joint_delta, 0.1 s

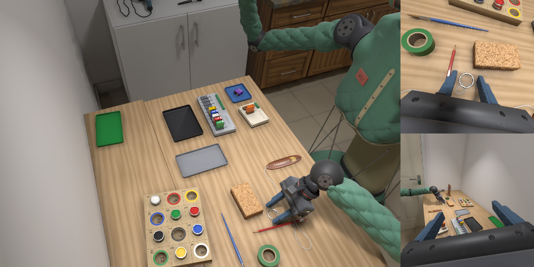R joints 34 51 23 124 -68 73 -33, 565 -405 1227, 49 87 -7, 81 -43 41, 110. L joints 39 61 -32 132 -129 87 48, 686 326 856, 61 -5 -79, -8 -100 0, 46. Torso joints 486. Camera 1027 702 1758, -18 -63 -75, -96 29 -1

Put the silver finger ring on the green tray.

R500500499499500500500500 L497500498499497498500493
